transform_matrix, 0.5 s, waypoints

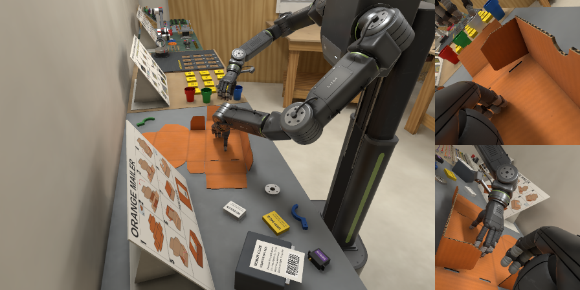R 457 -189 916, 11 33 -94, 38 86 35, 34, tips 13 17 105, 17 63 105, 3 63 105, -10 64 102, -23 65 92. L 482 11 814, 2 0 -100, -14 99 -1, 81, tips 13 10 103, 18 -89 104, 3 -89 105, -11 -90 102, -24 -88 86. Base. Camera 497 975 1463, 1 -82 -57, -100 -1 -1
right matrix: -0.919 0.377 0.114 0.457 0.393 0.860 0.327 -0.189 0.025 0.345 -0.938 0.916; gripper: 0.034; thumb: 0.013 0.017 0.105; index: 0.017 0.063 0.105; middle: 0.003 0.063 0.105; ring: -0.010 0.064 0.102; little: -0.023 0.065 0.092
left matrix: -0.991 -0.135 0.015 0.482 -0.135 0.991 -0.004 0.011 -0.015 -0.006 -1.000 0.814; gripper: 0.081; thumb: 0.013 0.010 0.103; index: 0.018 -0.089 0.104; middle: 0.003 -0.089 0.105; ring: -0.011 -0.090 0.102; little: -0.024 -0.088 0.086
base: 0.000 0.000 0.000

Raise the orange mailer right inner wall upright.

right matrix: -0.999 0.042 0.021 0.477 0.047 0.913 0.406 -0.239 -0.002 0.407 -0.913 0.901; gripper: 0.031; index: 0.017 0.062 0.105; middle: 0.003 0.062 0.105; ring: -0.010 0.060 0.102; little: -0.023 0.062 0.092
left matrix: -0.991 -0.134 -0.003 0.482 -0.134 0.990 0.039 0.011 -0.002 0.039 -0.999 0.802; thumb: 0.014 0.011 0.103; middle: 0.001 -0.097 0.105
